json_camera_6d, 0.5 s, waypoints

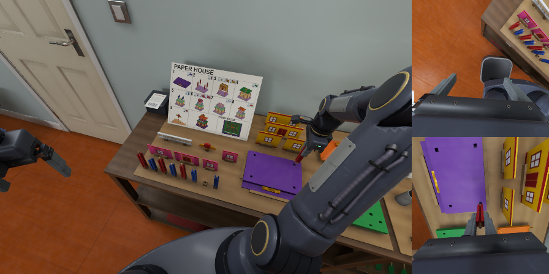R 384 55 720, 0 63 77, 29 -74 61, 15. L -367 88 398, 0 63 78, 96 -22 18, 110. Base. Camera 726, 0 -63 -78
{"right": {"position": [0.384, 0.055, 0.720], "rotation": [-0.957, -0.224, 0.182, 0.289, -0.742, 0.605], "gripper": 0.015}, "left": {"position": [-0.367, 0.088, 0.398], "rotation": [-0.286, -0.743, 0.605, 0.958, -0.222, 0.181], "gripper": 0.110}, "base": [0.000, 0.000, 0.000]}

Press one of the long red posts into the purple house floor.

{"right": {"position": [0.383, 0.058, 0.724], "rotation": [-0.957, -0.223, 0.183, 0.289, -0.742, 0.605], "gripper": 0.000}, "left": {"position": [-0.367, 0.088, 0.398], "rotation": [-0.286, -0.744, 0.604, 0.958, -0.222, 0.181], "gripper": 0.110}, "base": [0.000, 0.000, 0.000]}
